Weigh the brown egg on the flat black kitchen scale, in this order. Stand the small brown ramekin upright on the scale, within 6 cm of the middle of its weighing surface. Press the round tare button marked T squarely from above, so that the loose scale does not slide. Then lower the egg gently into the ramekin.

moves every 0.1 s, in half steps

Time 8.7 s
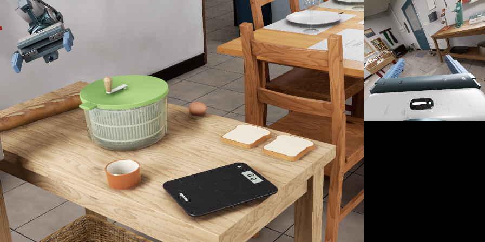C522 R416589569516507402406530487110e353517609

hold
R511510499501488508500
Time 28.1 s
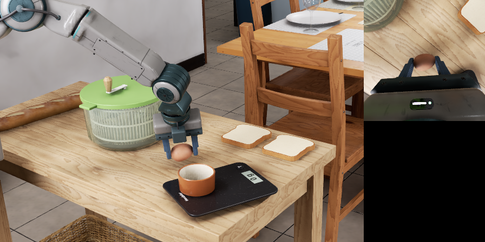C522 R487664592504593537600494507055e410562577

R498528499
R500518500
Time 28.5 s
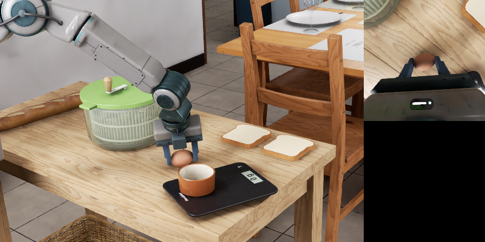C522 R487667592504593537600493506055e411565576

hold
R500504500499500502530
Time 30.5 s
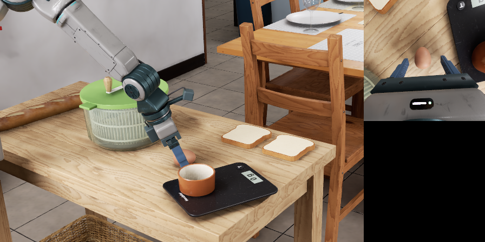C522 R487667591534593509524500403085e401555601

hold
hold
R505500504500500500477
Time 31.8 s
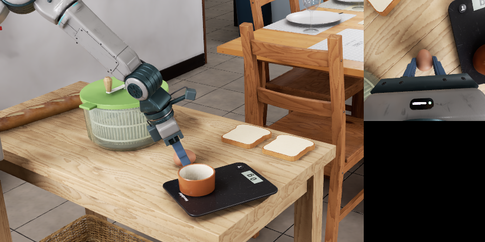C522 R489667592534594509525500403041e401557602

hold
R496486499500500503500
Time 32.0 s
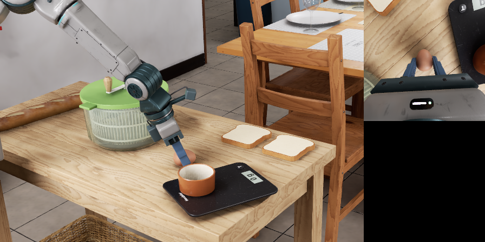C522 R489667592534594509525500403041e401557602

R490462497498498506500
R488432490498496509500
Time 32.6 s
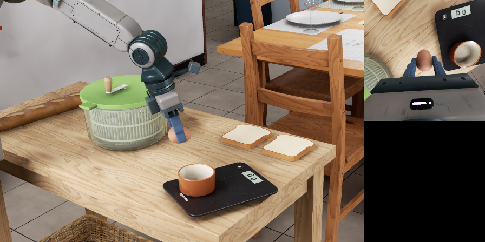C522 R487646582522597506530499405041e397549600

R525460403496494517500
R529474401496494517500
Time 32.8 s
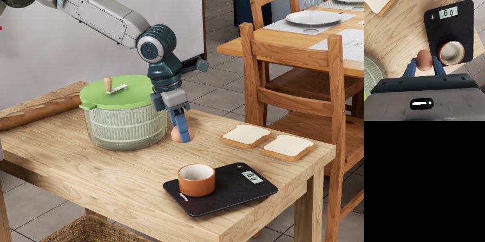C522 R490642572516599505532500405041e401551595

R529484404494494516500
R525496411495494512500
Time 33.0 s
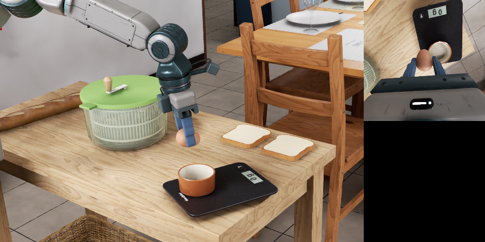C522 R493641563510599503534500406041e405555589

R522508424496496507500
R518522445
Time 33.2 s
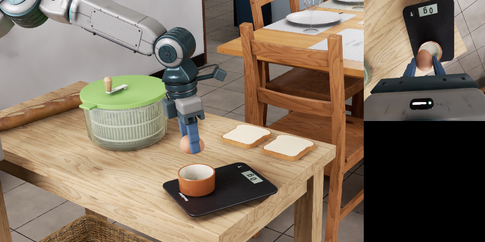C522 R495642555508600503535500406041e408560583

R512534468
R506532487
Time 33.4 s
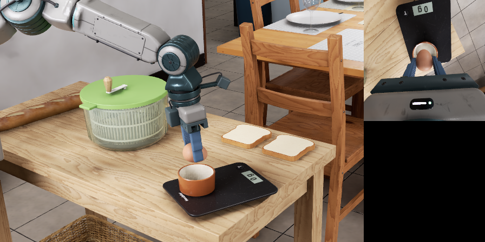C522 R496646553508600503535500406041e410563580

R501518496
hold
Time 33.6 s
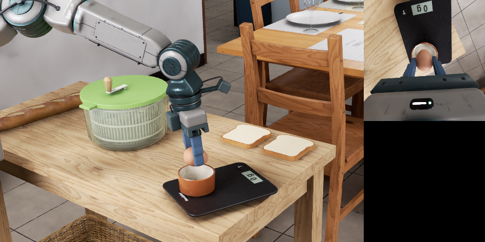C522 R496647553508600503535500406041e411565580

hold
hold
R502512501
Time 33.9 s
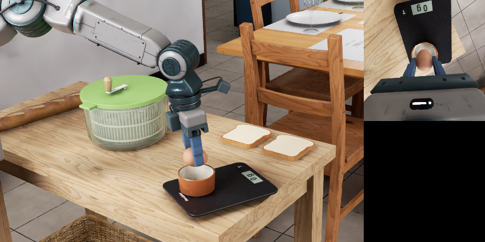C522 R496647553508600503535500406041e411564580

R502524501
R500534500
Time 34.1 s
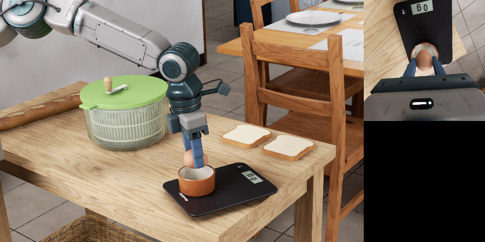C522 R496649553508600503535500406041e411566580

R500534500
R500534500
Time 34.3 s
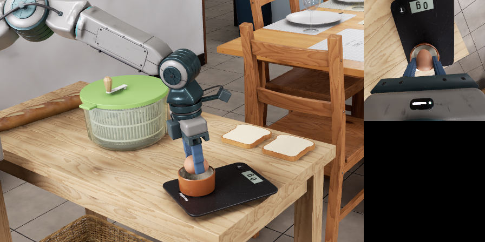C522 R496653553508600502535500406041e412567580

R500534500
R500530500
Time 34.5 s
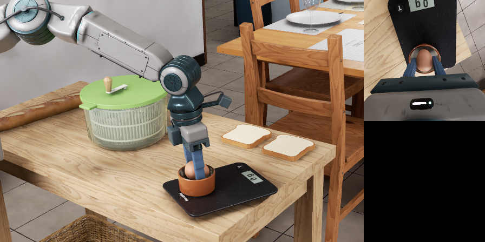C522 R496657553508600502535500406041e413569580

R500522500
R500514500
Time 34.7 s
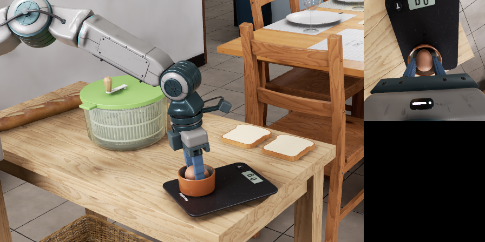C522 R496659553508600503535500406041e413571579

R498510499
R498506499
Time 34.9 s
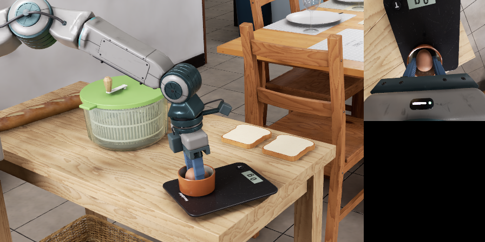C522 R496660553508600503535500406041e413571579

hold
hold
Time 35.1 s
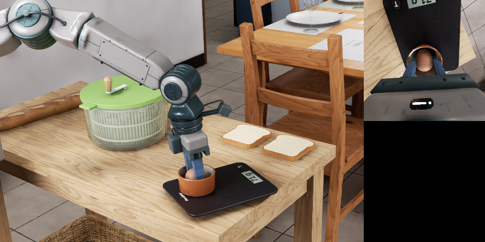C522 R496661553508600503535500406041e413571579

R500500500500500500503
hold
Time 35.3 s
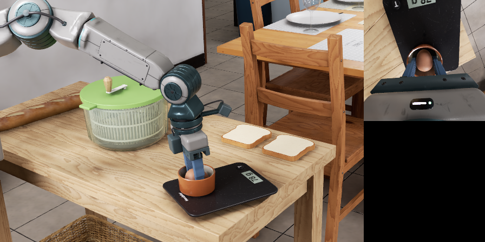C522 R496661553508600503535500406044e413571579

hold
hold
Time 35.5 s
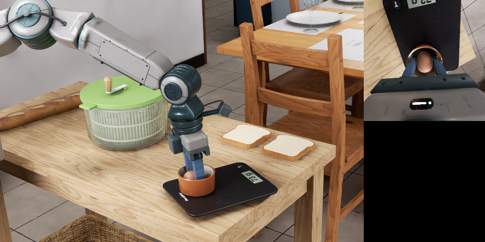C522 R496661553508600503535500406044e413571579

hold
hold
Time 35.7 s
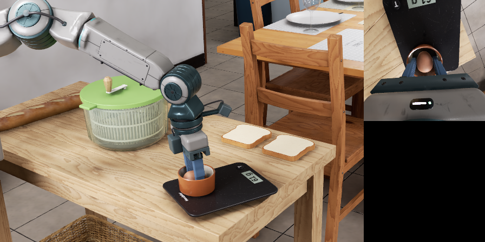C522 R496661553508600503535500406044e413571579

R500490500
R500480500
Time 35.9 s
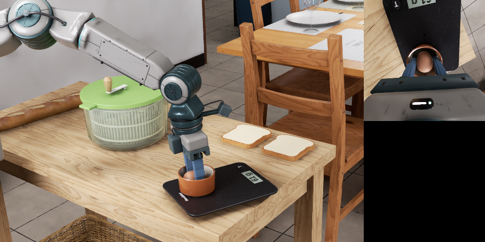C522 R496660553508600503535500406044e413571579

R500468500
R500462500
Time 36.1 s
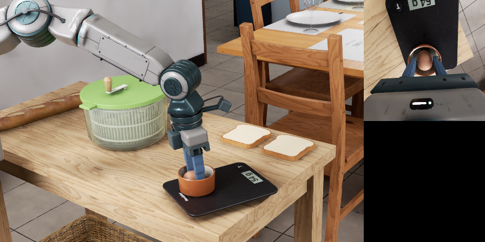C522 R496657553508600503535499406044e413570580

R500456500
R500456500
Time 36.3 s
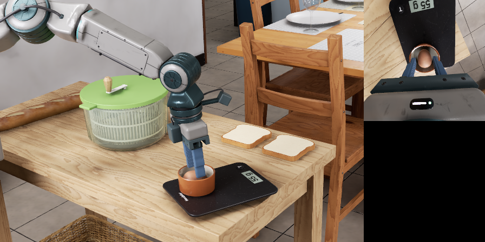C522 R496653553508600503535499406044e412568580

R498470499
hold
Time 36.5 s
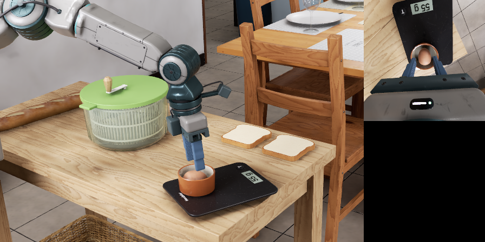C522 R496650553508600503535499406044e411566580

hold
hold
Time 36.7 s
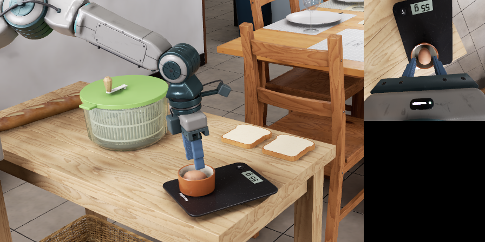C522 R496649553508600503535500406044e411566580

R497474500498500493540
R492448501497498485540
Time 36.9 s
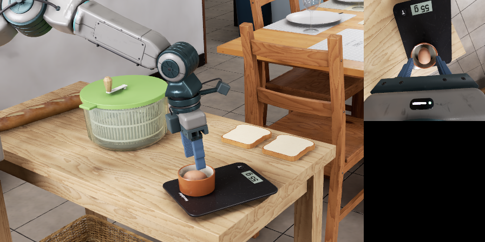C522 R496647552511599502535498406074e411564580

R480426502495498478531
R469430500495498478500
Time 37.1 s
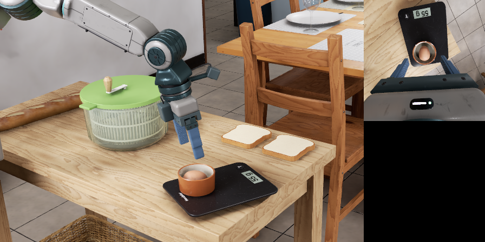C522 R493639553519598500535494407090e406556583

R465436502494500479500
R465444502496500481500
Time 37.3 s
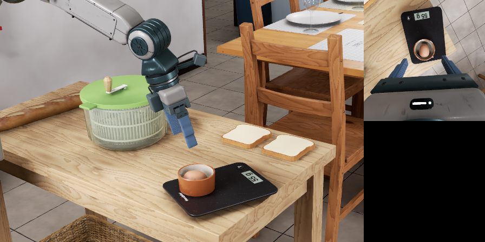C522 R490633553526597499535489407090e401547586

R467450501496498483500
R474460499496498486500
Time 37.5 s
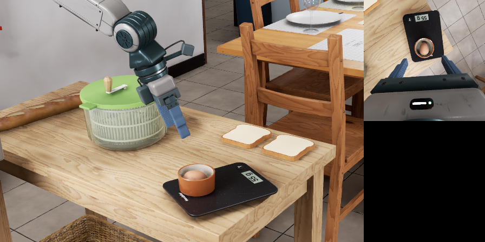C522 R487628553532595498535486407090e395540588

R484476500
hold
